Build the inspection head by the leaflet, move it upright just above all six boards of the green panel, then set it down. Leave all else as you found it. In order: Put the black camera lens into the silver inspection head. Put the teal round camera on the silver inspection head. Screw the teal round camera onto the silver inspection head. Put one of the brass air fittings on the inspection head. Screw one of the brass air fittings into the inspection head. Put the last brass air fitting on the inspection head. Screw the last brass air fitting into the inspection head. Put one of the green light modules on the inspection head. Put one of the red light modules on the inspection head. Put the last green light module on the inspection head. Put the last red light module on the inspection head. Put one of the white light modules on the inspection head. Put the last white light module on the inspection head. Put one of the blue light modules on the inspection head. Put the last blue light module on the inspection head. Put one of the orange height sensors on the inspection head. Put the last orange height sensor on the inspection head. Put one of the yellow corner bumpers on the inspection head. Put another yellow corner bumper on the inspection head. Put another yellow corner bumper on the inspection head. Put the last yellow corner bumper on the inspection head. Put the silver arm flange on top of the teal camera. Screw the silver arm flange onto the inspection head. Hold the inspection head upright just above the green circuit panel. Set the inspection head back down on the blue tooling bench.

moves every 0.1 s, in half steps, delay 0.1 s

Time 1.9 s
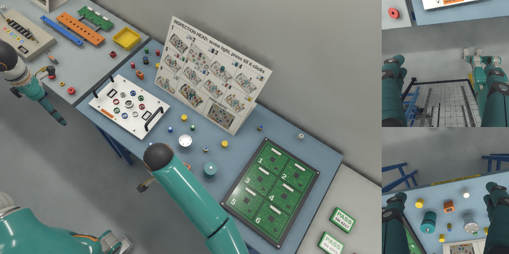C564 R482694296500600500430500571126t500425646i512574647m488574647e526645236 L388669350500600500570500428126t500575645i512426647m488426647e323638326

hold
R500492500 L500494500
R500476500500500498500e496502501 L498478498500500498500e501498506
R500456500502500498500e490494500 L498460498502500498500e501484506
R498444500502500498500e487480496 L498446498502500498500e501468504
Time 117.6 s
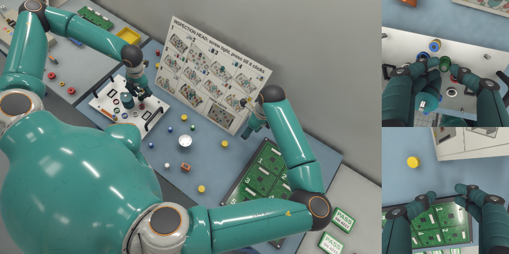C564 R557698343500600501570500571030t500476645i512523647m488523647e568641268 L451709391495600503590506456019t500517645i512481646m488482646e384631406

L493478590500470498500i500498500m500497500
L491492612500458498500
L494500617501452496500
L504504618501448496500e508504501
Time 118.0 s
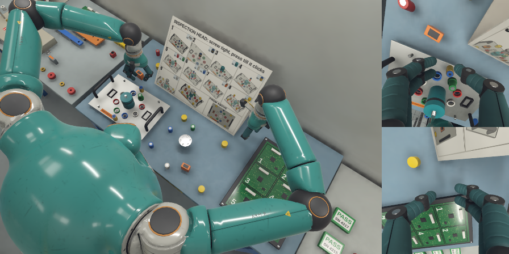C564 R557699342500600500570500571030t500476645i512523647m488523647e568641268 L449705411496600502598505481028t500523645i512478646m488477646e379628405

L516504618501444496500
L531504617501446496500
L538506610501450496500
L543508596501460496500
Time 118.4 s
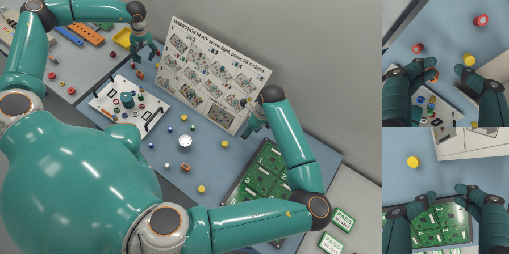C564 R557699342500600500570500571030t500476645i512523647m488523647e568641268 L453706436498600500598502521029t500523645i512478646m488477646e385631406

L543508584502468498500
L539512571502476498500
L531520556502486498500
L520522536
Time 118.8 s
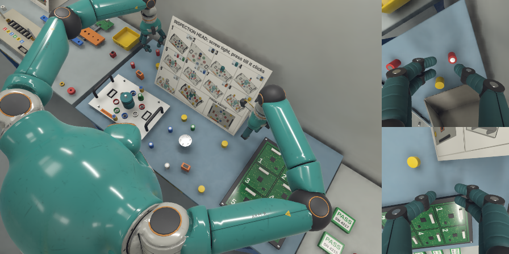C564 R557699342500600500570500571030t500476645i512523647m488523647e568641268 L461708454500600499590500543029t500523645i512478646m488477646e403637406

L509514516
L504504503
hold
hold
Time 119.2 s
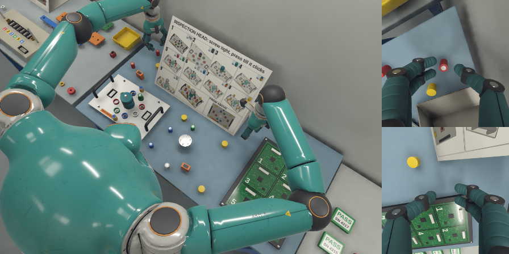C564 R557698342500600500570500571030t500476645i512523647m488523647e568641268 L463710457500600500590500543029t500523645i512478646m488477646e411640404

L503504492
L507506485
L504510489
L501514494
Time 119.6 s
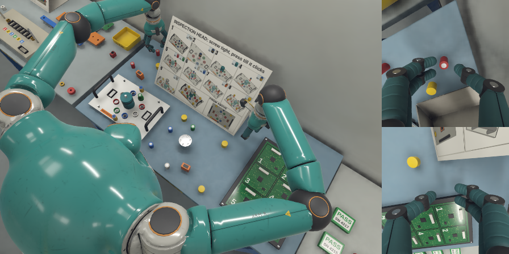C564 R557699342500600500570500571030t500476645i512523647m488523647e568641268 L463711455500600501590500543029t500523645i512478646m488477646e410640405

L501520496
L503522496t500496500i500504500m500503500
L502518498t500495500m500504500
L500514500t500495500i500505500m500504500
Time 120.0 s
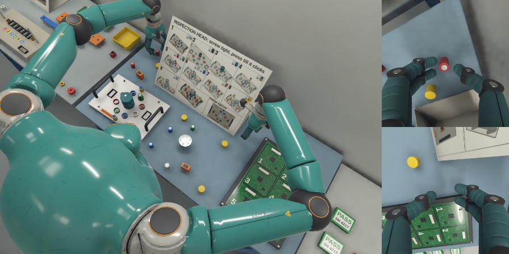C564 R557699342500600500570500571030t500476645i512523647m488523647e568641268 L464715454500600500590500543025t500521645i512480646m488478646e410642405

Lt500495500i500505500m500504500
Lt500495500i500505500m500504500
L500500500t500495500i500505500m500504500
Lt500495500i500505500m500504500
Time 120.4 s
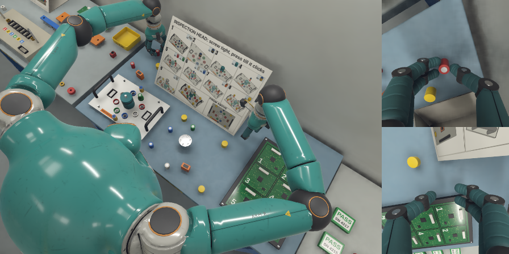C564 R557699342500600500570500571030t500476645i512523647m488523647e568641268 L464716454500600500590500543014t500515645i512485646m488483646e410643404

Lt500499500i500502500m500504500
Lt500501500i500500499m500504501
L500496500m500504500
L498474498500498500500t500495498i500503499m500502499
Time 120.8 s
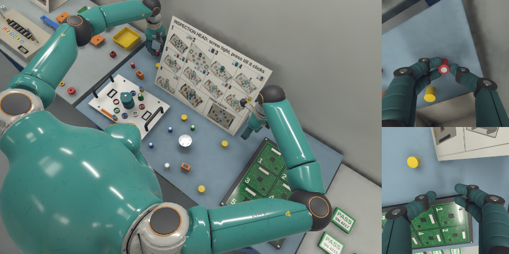C564 R557699342500600500570500571030t500476645i512523647m488523647e568641268 L464716454500600500590500543011t500515646i512486647m488487647e410643404

L497446491500494500500t500487495i500509497m500506497
L488428465500488500500t500486494i500510497m500507497
L476430437500482502500t500486494i500511496m500510496
L468454413500478502500t500485493i500513495m500511495
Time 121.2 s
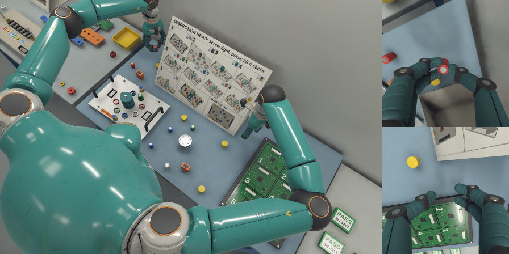C564 R557699343500600500570500571030t500476645i512523647m488523647e568641268 L462704449500600501587500549007t500512645i512487646m488487646e404636406

L467482397498474500500t500483492i500515494m500514494e421464501
L471498386498470500500t500481490i500517493m500515493
L476498380498470502500
L482498379498470502500
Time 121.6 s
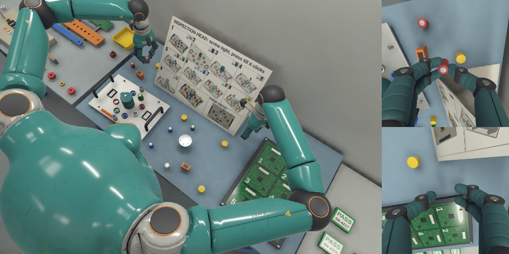C564 R557699342500600500570500571030t500476645i512523647m488523647e568641268 L456700427499600501576499565006t500511645i512488646m488488646e387628406

L488500380498468502500m500514494
L490500379498470500500
L492500379498472500500
L493510385498476502500e514494500
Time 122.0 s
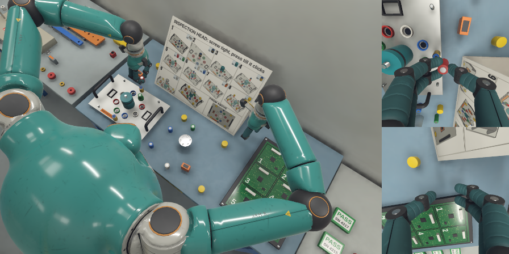C564 R557699342500600500570500571030t500476645i512523647m488523647e568641268 L453700400499600502559499581006t500511645i512488646m488488646e381625405

L493522395500482502500
L496536428500488500500
L498544463498494500500t500486494i500513495m500510496
L500530486t500488494i500512495
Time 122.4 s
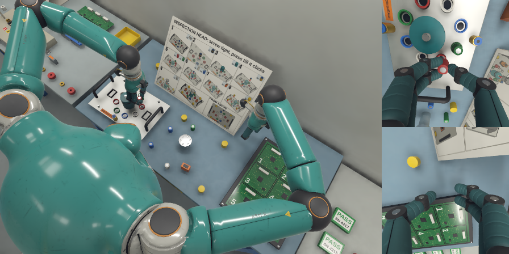C564 R557699342500600500570500571030t500476645i512523647m488523647e568641268 L452705381499600502549499587006t500511645i512488646m488488646e385626405

hold
L500502500
Lm500509496
hold
hold
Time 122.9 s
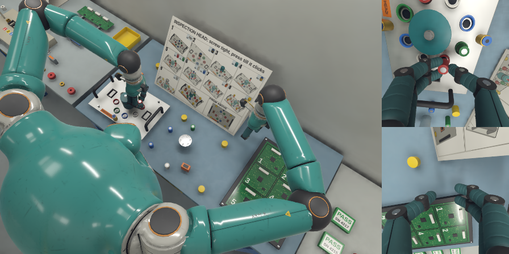C564 R557699342500600500570500571030t500476645i512523647m488523647e568641268 L452708380499600501549500587007t500512645i512488646m488488646e386629406

L502506500493500503500
L502512500489500506500
L502514500
L502512502
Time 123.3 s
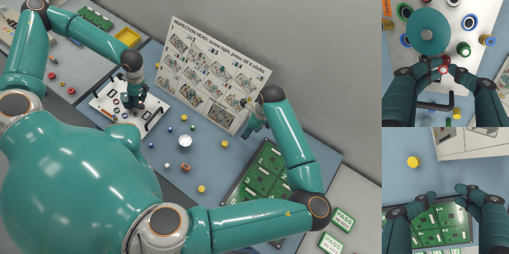C564 R557699342500600500570500571030t500476645i512523647m488523647e568641268 L452710380496600496548505587007t500512645i512488646m488488646e387630406

L500510500
L500510500
L500512500t500485494i500514494m500511496
L500518500t500483493i500515494m500513495
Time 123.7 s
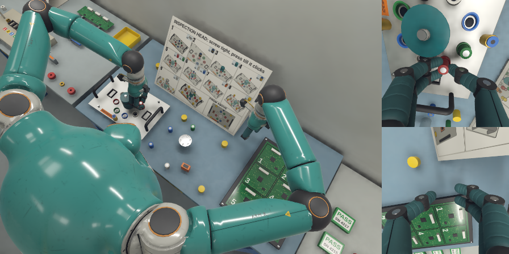C564 R557699342500600500570500571030t500476645i512523647m488523647e568641268 L453711381496600496549505587006t500512644i512488646m488488646e387631406

L498524500t500481491i500517492m500514494
L498526500i500517493
L498520500
Li500515494
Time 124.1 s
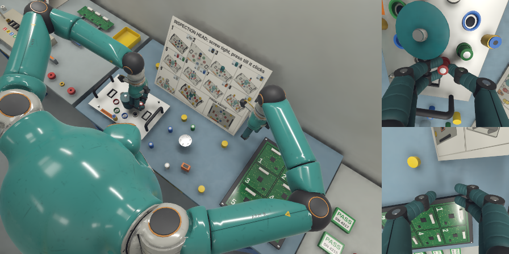C564 R557699342500600500570500571030t500476645i512523647m488523647e568641268 L453713381496600496549505587005t500511644i512488645m488489645e388632406

L498518500
hold
L498516500t500486493i500512496m500510496
L498508500t500495498i500504499m500504499
L498502500t500501500i500499500m500499500
L500500500t500502500i500498500m500498500
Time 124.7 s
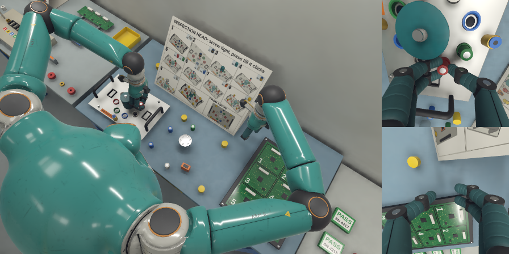C564 R557699342500600500570500571030t500476645i512523647m488523647e568641268 L453713381496600496549505587006t500511644i512487646m488488645e388632406

L500500500t500503500i500497500m500497500
L500496500t500503500i500497500m500497500
L500490500t500504500i500496500m500496500
L502468498500506500500t500507501i500493501m500493501
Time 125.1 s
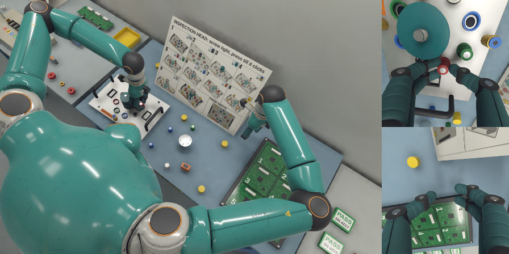C564 R557698342500600500570500571030t500476645i512523647m488523647e568641268 L453713381496600496549505587013t500515644i512484646m488485646e388632406

L507446493500514500500t500507501i500495501
L527438474500528498500e529464497
L551442452498544498500t500503500e561468498
L572464435498560498500t500502500i500499500
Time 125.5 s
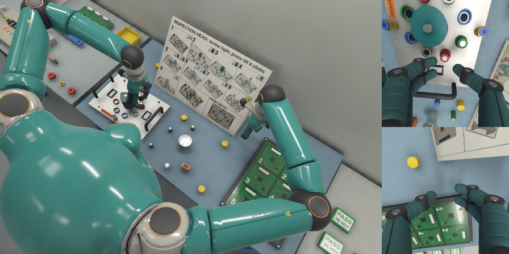C564 R557698343500600501570500571030t500476645i512523647m488523647e568641268 L455702378497600497558505581026t500522645i512479646m488479646e390626406

L587486428501570496500
L597496433501576496500
L604500447501578496500
L612504464501576496500
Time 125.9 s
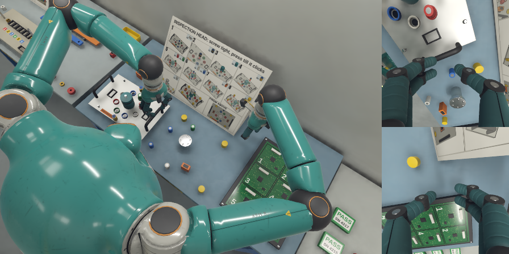C564 R557698342500600500570500571030t500476645i512523647m488523647e568641268 L474697364497600498591503542028t500524645i512478647m488478647e413626403

L613508477501572496500
L602528487501562496500e580520459
L585548492501548496500
L553556497501530496500
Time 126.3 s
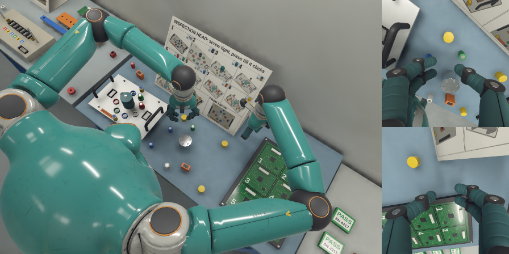C564 R557698342500600500570500571030t500476645i512523647m488523647e568641268 L497700358498600500599502490028t500524645i512478647m488478647e435630395

L522552500500514498500
L506532503
hold
hold
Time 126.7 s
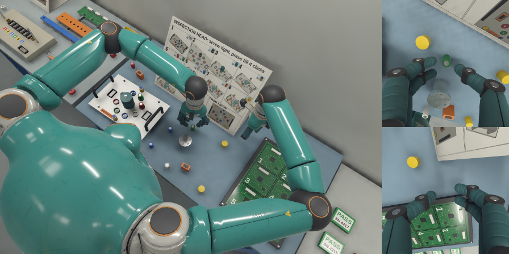C564 R557699342500600500570500571030t500476645i512523647m488523647e568641268 L505710357499600500597501475028t500524645i512478647m488478647e441636391

hold
L504510499
L507518495500498498500
L505522495
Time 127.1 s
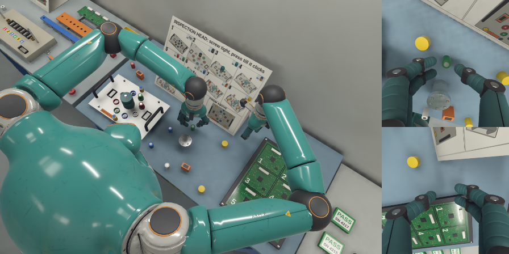C564 R557698342500600500570500571030t500476645i512523647m488523647e568641268 L505711357499600500597501476028t500524645i512478647m488478647e441637391

L502522498t500497500i500504500m500504500
L500518500t500496500i500505500m500505500
L500514500t500496500i500505500m500505500
Lt500496500i500505500m500505500
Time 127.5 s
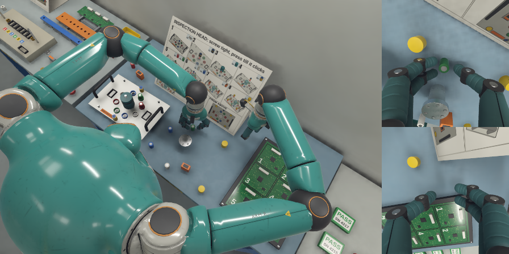C564 R557699342500600500570500571030t500476645i512523647m488523647e568641268 L506715357500600500597500477023t500521645i512480647m488481647e442639390

Lt500496500i500505500m500505500
Lt500496500i500505500m500505500
L500502500t500496500i500505500m500505500
Lt500496500i500505500m500505500
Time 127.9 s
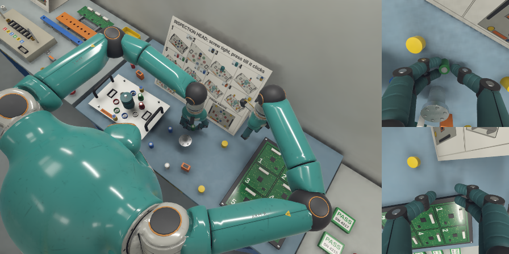C564 R557699342500600500570500571030t500476645i512523647m488523647e568641268 L506716357500600500597500476013t500517645i512486647m488486647e442640390

Lt500501500i500505500m500501500
R496500499 L498496500t500494497i500505497m500506497
R480498497 L489480504t500485494i500510495m500512495
R459494491 L478458512t500484493i500510495m500511495
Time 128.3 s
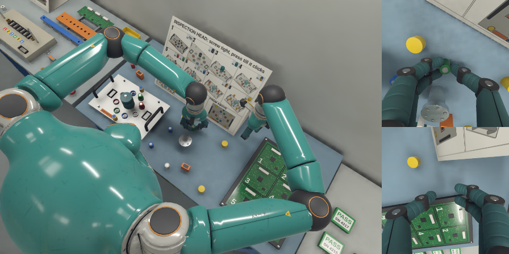C564 R557699342500600500570500571030t500476645i512523647m488523647e568641268 L506716357500600500597500477009t500516645i512490647m488489647e441640390

R435492487 L454436521t500486494i500509496
R423494485 L434426529t500486494i500510496
R433500487 L428428532t500485493i500511495m500512495
R455506490 L432436533t500483492i500513494m500514494
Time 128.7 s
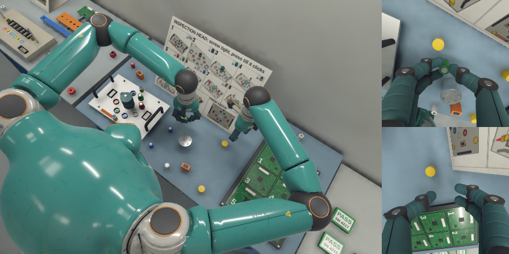C564 R544697340500600501570499571030t500476645i512523647m488523647e568641269 L496704361501600500597499477007t500514645i512490646m488489646e432632396

R479508494 L445456525t500481491i500514493m500515493
L461478518i500515493
L480492509
Lm500515493
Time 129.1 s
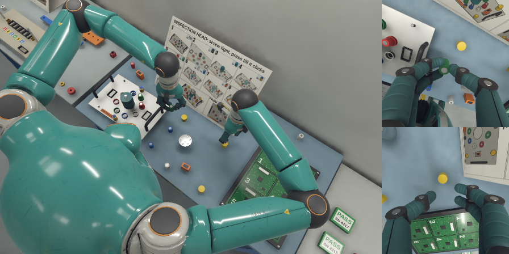C564 R538698338500600500570500571030t500476645i512523647m488523647e568642270 L484693366501600500597499477006t500513644i512490646m488490646e419625401

hold
hold
B500500504
B498500517
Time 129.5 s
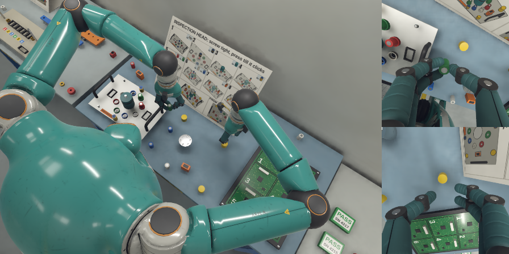C564 R538698338500600500570500571030t500476645i512523647m488523647e568642270 L483693367500600500597500477006t500513644i512490646m488490646e418625402

B496501534
B494501549
B493501559
B493500564
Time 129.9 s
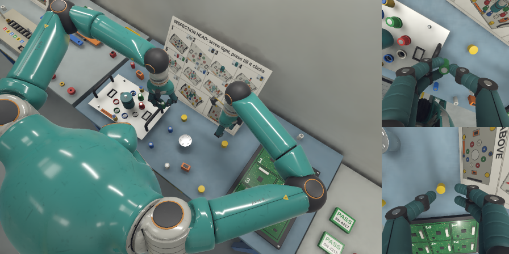C564 R532698346500600500563500577030t500476645i512523647m488523647e568642281 L475693370500600500599500486006t500513644i512490646m488490646e406625398

B493500564
B494501558
B495501546
B496500531
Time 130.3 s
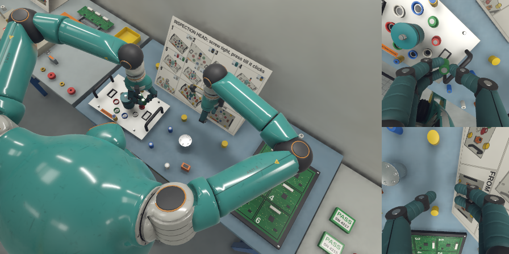C564 R517698361500600500548500588030t500476645i512523647m488523647e564642303 L456693373500600500600500505006t500513644i512490646m488490646e384625388

B498500514
hold
hold
hold
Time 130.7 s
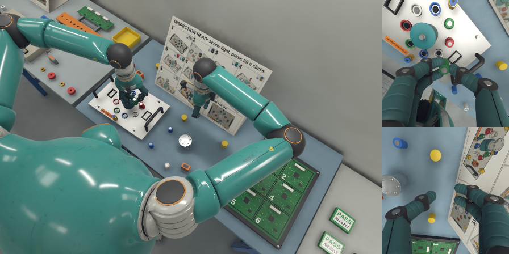C564 R511698364500600500542500591030t500476645i512523647m488523647e562642310 L451693373500600500599500510006t500513644i512490646m488490646e377625384

hold
hold
hold
hold
L480508488500508500500
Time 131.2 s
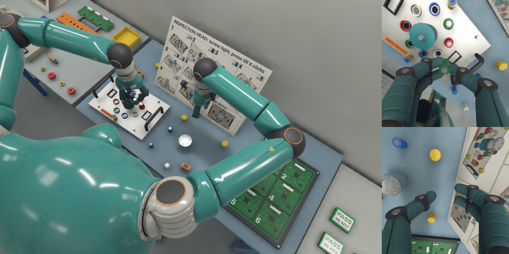C564 R512698364500600500543500590030t500476645i512523647m488523647e563642310 L451693373500600500599500510006t500513644i512490646m488490646e377625384

L457516477500520500500
L433526475502534500500
L418532482502546500500
L419538511502548502500
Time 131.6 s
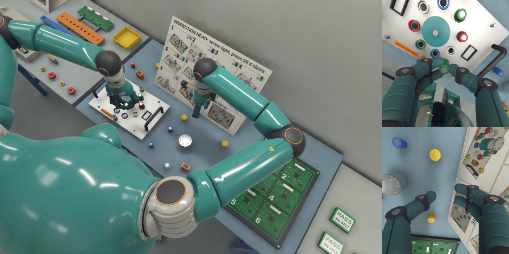C564 R512698364500600500543500590030t500476645i512523647m488523647e563642310 L440697369500600501600500491006t500513644i512490646m488490646e370626384

L433542537502542502500
L457542535500526502500
L478538521
L493524507500502500500
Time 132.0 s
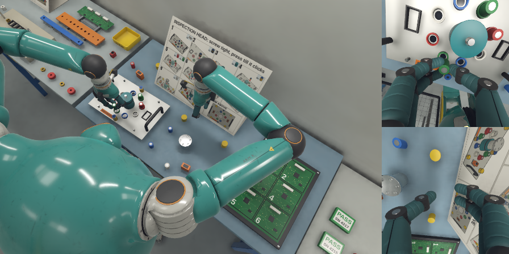C564 R511698364500600500543500590030t500476645i512523647m488523647e563642310 L427707374499600502594501466006t500513644i512490646m488490646e356631382

hold
L500500500502500500500
hold
hold
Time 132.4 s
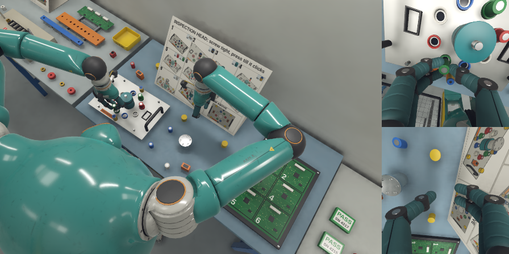C564 R512698364500600500543500590030t500476645i512523647m488523647e563642310 L427708375499600502594501465006t500513644i512490646m488490646e355632381

L502506500498500502500
L502510500497500506500
L502512500
L502510500
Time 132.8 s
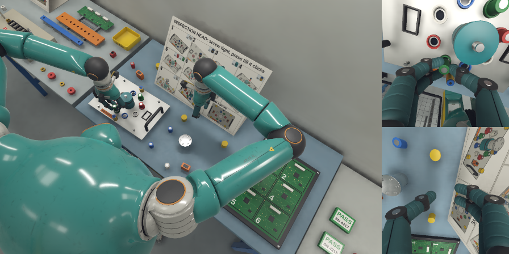C564 R512698364500600500543500590030t500476645i512523647m488523647e563642310 L427710375497600501594503465006t500513644i512490646m488490646e356633382

L500510498
L500510500
L500514500
L500518500e504502501
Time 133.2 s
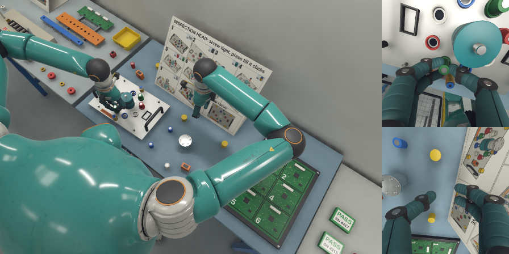C564 R511698364500600500543500590030t500476645i512523647m488523647e563642310 L427711375497600501594503465005t500513644i512490646m488490646e357634382

L500522500
L500526500
L500520500
hold
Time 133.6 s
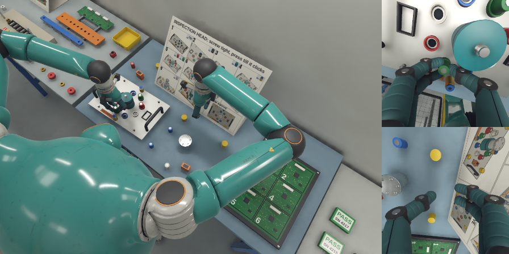C564 R511698364500600500543500590030t500476645i512523647m488523647e562642310 L427713375497600502594504465005t500512644i512490645m488490645e358634382

hold
hold
L500510500t500487494i500512496m500512496
L502502500t500495498i500504499m500504499
L502502500t500501500i500499500m500499500
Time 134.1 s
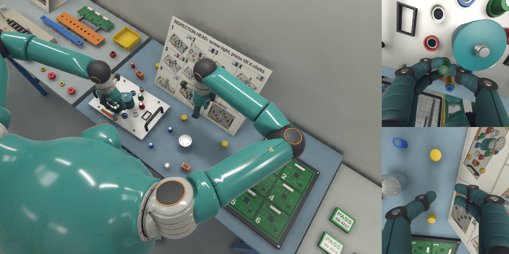C564 R511699364500600500543500590030t500476645i512523647m488523647e562642310 L427713375497600502594504465005t500512644i512489646m488489646e358634382

L502502500t500502500i500498500m500498500
L502498500t500503500i500497500m500497500
L502490500t500500499i500501500m500501500
L500466502500496500500t500505500i500495500m500495500
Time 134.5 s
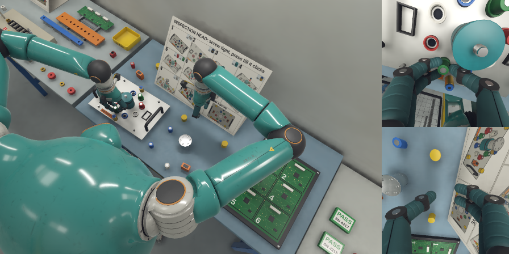C564 R512698364500600500543500590030t500476645i512523647m488523647e563642310 L427713375497600501594504465011t500515644i512486646m488486646e358634382

L498440510500490498500t500507501i500491500m500492500
L494428534500480498500m500491500
L489432563500468500500t500505501i500495500m500495500
L486460595500456500500
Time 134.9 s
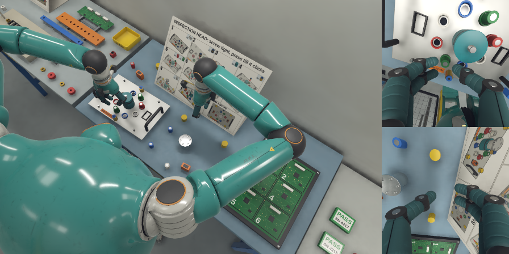C564 R512698364500600501543500590030t500476645i512523647m488523647e563642309 L427701378498600501596503473024t500521644i512479646m488479646e355628381

L487492615500448498500
L495510623500444498500
L509514625500442498500e536512512
L526516622500444498500
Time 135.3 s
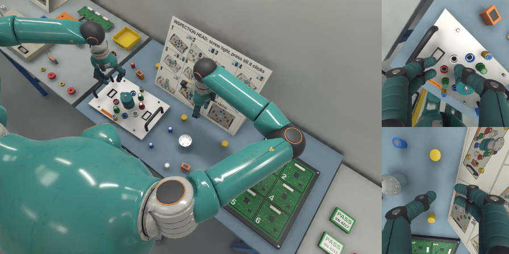C564 R511698364500600500543500590030t500476645i512523647m488523647e562642310 L424697401498600500599502510028t500523645i512478646m488478646e354627381

L541518616502446498500
L545526605502454498500
L545534593502464498500
L535544567502476498500
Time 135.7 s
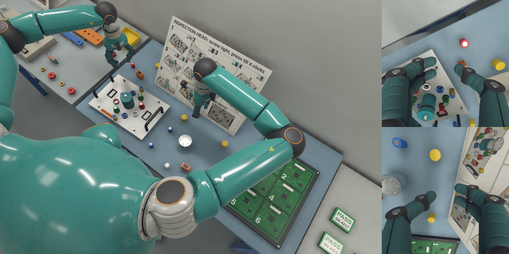C564 R512698364500600500543500590030t500476645i512523647m488523647e562642310 L431701426500600499588501548028t500523645i512478646m488478646e371632384

L524550539502488500500
L511538518502494500500
hold
hold
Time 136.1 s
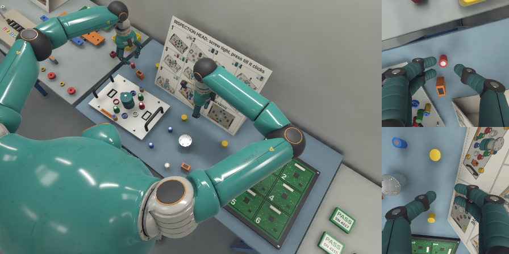C564 R512698364500600500543500590030t500476645i512523647m488523647e562642310 L436710436500600499581501559028t500523645i512478646m488478646e384639385

L500502500
hold
hold
hold
